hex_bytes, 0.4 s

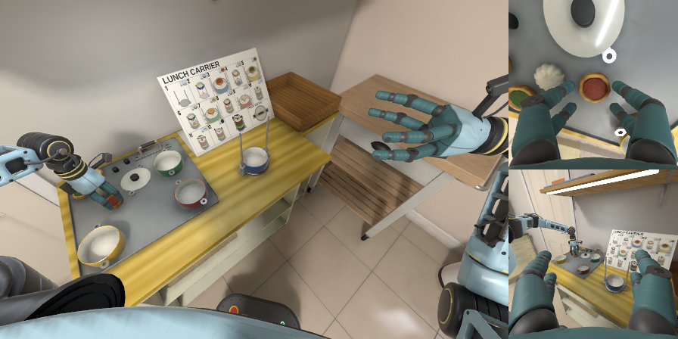R 228 211 274, -95 7 32, 32 3 95, 112, tips 19 -66 131, 19 66 131, -19 66 131, -19 -66 131. L -465 523 302, 0 100 0, 89 0 -46, 50, tips 19 33 131, 19 -33 131, -19 -33 131, -19 33 131. Base. Camera 565, 0 78 62, 100 0 0

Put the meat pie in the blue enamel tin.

80080080080080080000080080080080080080080080080080080080082C8168C38008008008D0800800800800800800800800800800800800800800800
